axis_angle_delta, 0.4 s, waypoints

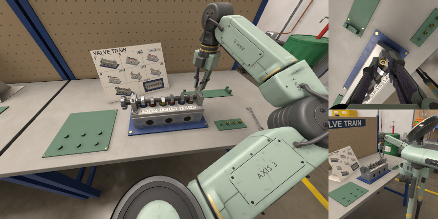R 660 -227 177, 0 0 -100, -84 -55 0, 21. Base. Head -7 45. Camera 237 -10 460, 70 -9 -70, -12 -99 0

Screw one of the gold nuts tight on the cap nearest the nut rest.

position: 0.1 0.2 0.0; rotation: 0.00 0.00 1.00 56.5
base: 0.0 0.0 0.0
head: 0.1 0.0
